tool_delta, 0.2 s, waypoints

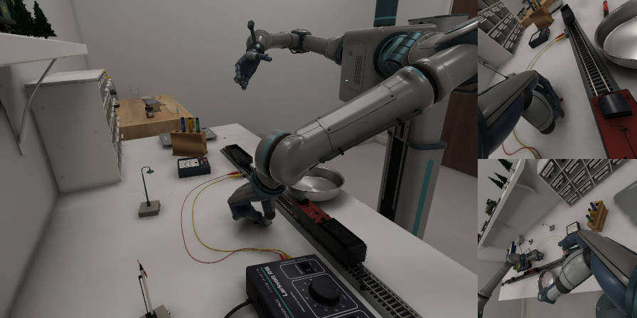R 43 82 943, 34 20 -92, -84 50 -20, 93, tips 15 -10 122, 21 103 119, 4 105 123, -13 105 119, -28 101 98. L 23 369 513, 8 100 2, 63 -4 -77, 0, tips 18 -43 101, 20 -54 102, 7 -32 80, -8 -29 72, -16 -31 63. Camera 364, -2 38 92, 100 5 0

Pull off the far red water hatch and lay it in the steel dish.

R500500500 L500500496502500500500t499506503i499495502m500496507r499498505l499499507
